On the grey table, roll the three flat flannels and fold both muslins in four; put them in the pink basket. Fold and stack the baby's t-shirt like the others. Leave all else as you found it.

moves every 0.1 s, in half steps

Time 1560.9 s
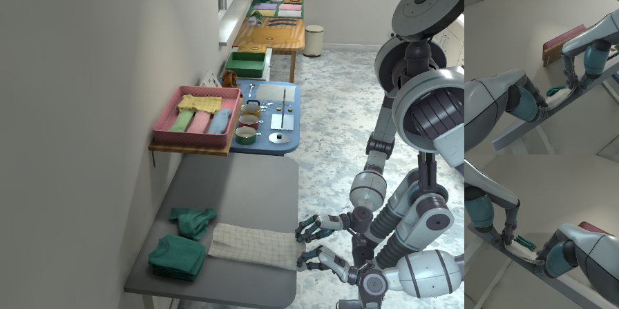C534 R566784529421560488441420490000t522545655i530565656m506563656e670750643 L563784500428560534555580475000t521454655i530435656m506436655e716724461

Rt504536485i498475489m501486493 Lt503470488i498521491m500509495
Rt504536485m501487493 Lt504464485i498525489m501511495
Rt504535485i493481491 Lm501509495
Ri496478490 Li494523490
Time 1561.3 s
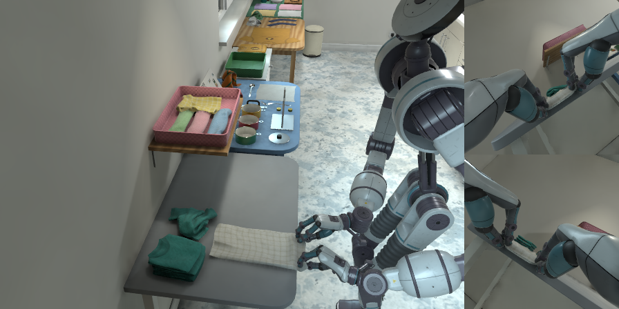C534 R567784529421560488441420490000t519546654i531562655m505562655e671750643 L564784500428560534555580475000t520452654i532437655m506439654e716724461

hold
hold
hold
R498486502500498494500 L498484500498502494500
R496470502499498488500 L494468502497502488500i497524489
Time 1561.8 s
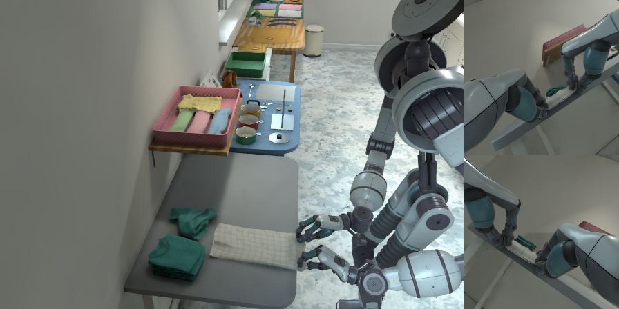C534 R567784529422561487440421490000t519546654i530562655m505562655e671750643 L564784501429561534556579474000t520452654i531437655m506438654e716724459

R494460504499498486500 L492460503495502486500
R496460504501498486500 L494460504495502486500
R494458504501498486500e499498512 L492460505495502486500
R490458505501498484500 L488458505495502486500
